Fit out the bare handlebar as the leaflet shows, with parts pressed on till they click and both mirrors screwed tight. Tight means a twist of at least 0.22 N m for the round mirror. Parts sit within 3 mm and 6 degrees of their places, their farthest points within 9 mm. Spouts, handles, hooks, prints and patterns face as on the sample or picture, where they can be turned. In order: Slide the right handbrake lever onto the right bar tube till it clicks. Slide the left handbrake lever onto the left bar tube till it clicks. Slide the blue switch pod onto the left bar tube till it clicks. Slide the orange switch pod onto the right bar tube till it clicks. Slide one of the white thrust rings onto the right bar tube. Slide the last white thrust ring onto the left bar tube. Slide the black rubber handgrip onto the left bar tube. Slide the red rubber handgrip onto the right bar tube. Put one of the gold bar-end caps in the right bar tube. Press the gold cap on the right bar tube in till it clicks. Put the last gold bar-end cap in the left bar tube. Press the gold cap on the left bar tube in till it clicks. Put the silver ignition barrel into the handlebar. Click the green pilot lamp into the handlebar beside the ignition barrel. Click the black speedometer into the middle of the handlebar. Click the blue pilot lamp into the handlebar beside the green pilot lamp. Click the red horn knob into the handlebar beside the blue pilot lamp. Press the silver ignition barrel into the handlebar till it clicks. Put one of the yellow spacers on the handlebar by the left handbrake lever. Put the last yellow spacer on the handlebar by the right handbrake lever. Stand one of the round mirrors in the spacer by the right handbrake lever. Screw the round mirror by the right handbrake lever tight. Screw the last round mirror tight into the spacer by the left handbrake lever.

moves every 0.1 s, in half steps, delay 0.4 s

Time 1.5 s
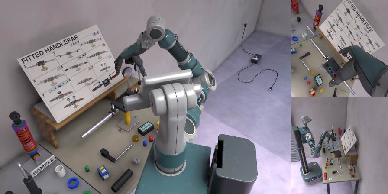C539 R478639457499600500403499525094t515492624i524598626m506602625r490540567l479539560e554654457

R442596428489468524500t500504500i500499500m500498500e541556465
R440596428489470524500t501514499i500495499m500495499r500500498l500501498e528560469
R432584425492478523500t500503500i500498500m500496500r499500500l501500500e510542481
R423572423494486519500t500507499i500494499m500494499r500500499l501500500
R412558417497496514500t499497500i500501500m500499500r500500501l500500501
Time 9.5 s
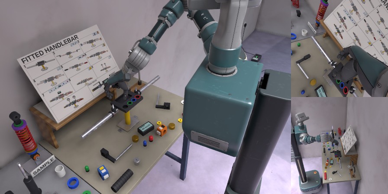C539 R462668456500600500403500523048t515515624i524579625m506579625r490540566l478539560e539574496

R598490553493514493500
R609492561493514493500
R608502563493512493500
R599516561495510493500
R573528548497504495500
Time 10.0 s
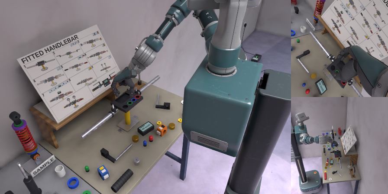C539 R477667464504600496405505530048t515515624i524579625m506579625r490540566l478539560e558575501

R546534537
R531536532502496498500e559562490
R527540529e530508489
R533560543504492501500
R540584558506490503500
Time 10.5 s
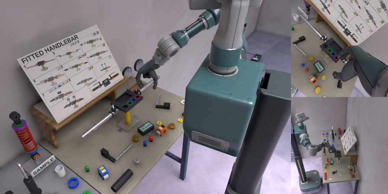C539 R498670477506599491407509536048t515515624i524579625m506579625r490540566l478539560e593594502

R546600569505488505500
R550604570505486505500
R551602568505486505500
R547600566507488505500
R542592559505488505500
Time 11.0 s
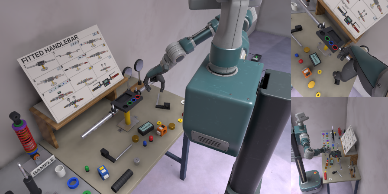C539 R507686489506600494405507530048t515515624i524579625m506579625r490540566l478539560e597594500

R537580552505490505500
R526556537504494503500
R516534523504496501500
R508514510
R504504501
